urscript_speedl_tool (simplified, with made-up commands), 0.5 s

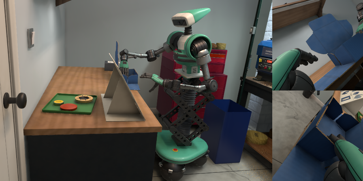R -58 465 1956, -1 100 -4, 16 -4 -99, 96, tips 15 -37 106, 20 130 107, 4 131 108, -12 131 105, -31 125 83. L 105 419 1599, -72 59 35, 54 80 -25, 96, tips 15 12 123, 21 -102 125, 4 -105 126, -12 -107 121, -28 -105 102. Base. Camera 1303, 2 28 96, 100 -8 0

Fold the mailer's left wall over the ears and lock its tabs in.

right: speedl(in_tool([0.000, 0.000, 0.000, 0.00, 0.00, 0.00]), a=5)
right: rq_move(0)
right: set_thumb([0.000, 0.000, 0.000])
right: set_index([0.002, 0.000, 0.000])
right: set_middle([0.000, 0.000, 0.000])
right: set_ring([0.000, 0.000, 0.000])
right: set_little([0.002, 0.000, 0.000])
left: speedl(in_tool([0.000, 0.143, 0.087, 0.51, -0.43, -0.22]), a=5)
left: rq_move(0)
left: set_thumb([0.000, 0.010, 0.000])
left: set_index([0.000, -0.006, 0.000])
left: set_middle([0.000, 0.000, 0.000])
left: set_ring([0.000, 0.000, 0.000])
left: set_little([0.000, 0.000, 0.000])
set_base([0.000, 0.000, 0.000])
